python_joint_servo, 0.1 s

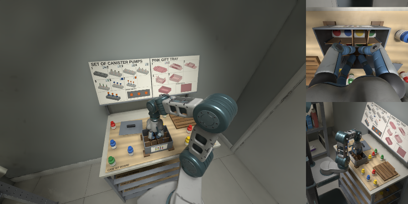R joints 35 -64 -5 128 0 57 -17, 434 37 107, 0 0 -100, 70 72 0, 19, tips 0 -19 157, 18 0 157, 0 18 156, -18 0 156. Torso joints 577. Base. Camera 25 144 704, 78 -18 -60, -22 -97 0
arm.servo_j([0.608, -1.120, -0.092, 2.234, 0.008, 0.999, -0.293])
arm.gripper.move(0.019)
arm.move_thumb(0.000, -0.019, 0.157)
arm.move_index(0.018, 0.000, 0.157)
arm.move_middle(0.000, 0.018, 0.156)
arm.move_ring(-0.018, 0.000, 0.156)
torso.move(0.577)
base.move(0.000, 0.000, 0.000)

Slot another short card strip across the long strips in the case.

arm.servo_j([0.605, -1.119, -0.070, 2.251, 0.006, 0.962, -0.290])
arm.gripper.move(0.023)
arm.move_thumb(0.000, -0.021, 0.158)
arm.move_index(0.021, 0.000, 0.158)
arm.move_middle(0.000, 0.021, 0.158)
arm.move_ring(-0.021, 0.000, 0.157)
